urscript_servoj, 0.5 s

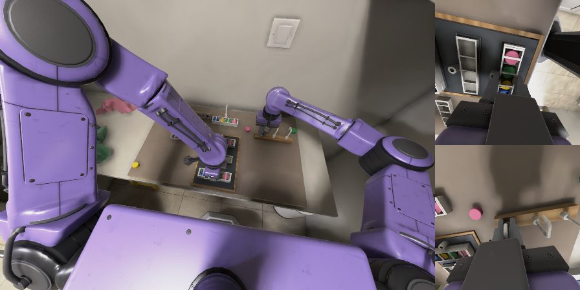R joints 84 33 86 83 -64 -98 82, 559 -141 58, 0 0 -100, -2 -100 0, 12. L joints 140 -2 38 129 -46 -32 0, 319 54 54, 0 0 -100, -100 2 0, 36. Torso joints 780. Base. Head 9 59. Camera 115 11 630, 51 8 -86, 15 -99 0
servoj([1.4591, 0.5771, 1.5040, 1.4527, -1.1246, -1.7164, 1.4299]) # right
rq_move(222) # right
servoj([2.4377, -0.0271, 0.6615, 2.2439, -0.8106, -0.5665, -0.0016]) # left
rq_move(158) # left
set_torso([0.780])
set_base([0.000, 0.000, 0.0000])
set_head([0.1515, 1.0296])

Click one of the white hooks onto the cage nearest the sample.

servoj([1.5448, 0.4966, 1.5056, 1.4633, -1.0210, -1.7974, 1.5494]) # right
rq_move(255) # right
servoj([2.4421, -0.0233, 0.6618, 2.2499, -0.8104, -0.5636, -0.0016]) # left
rq_move(176) # left
set_torso([0.777])
set_base([0.000, 0.000, -0.0003])
set_head([0.1515, 1.0286])
